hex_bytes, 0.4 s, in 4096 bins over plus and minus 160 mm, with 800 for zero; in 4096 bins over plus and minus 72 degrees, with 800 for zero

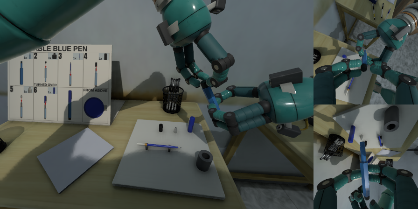R 120 142 214, -75 47 45, -43 16 -89, 9, tips 0 -15 130, 12 11 129, -12 11 130. L 100 85 212, 49 87 -9, 23 -23 -95, 16, tips 0 17 129, 12 -16 131, -12 -16 131. Base. Head 6 32. Camera 296, 0 52 85, 100 0 0

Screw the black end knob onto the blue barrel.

800800800800800800FFF8008008008008008008008008008197EC7F48087FC295EA78007C08008008327FF80083F800800800800800800
